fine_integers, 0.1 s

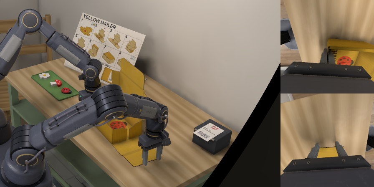R 514 -326 32, 0 0 -100, -100 7 0, 54. L 480 44 50, 0 0 -100, 99 -10 0, 3. Base. Camera -441 -1342 1161, 56 65 -51, 78 -62 7
51376,-32574,3191,-21365,22995,-46,5413,47980,4434,4957,23310,21031,34,258,0,0,0

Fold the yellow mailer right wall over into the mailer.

51485,-32287,2246,-21365,22995,-40,5413,47946,4471,4606,23321,20977,-26,13,2,-5,2
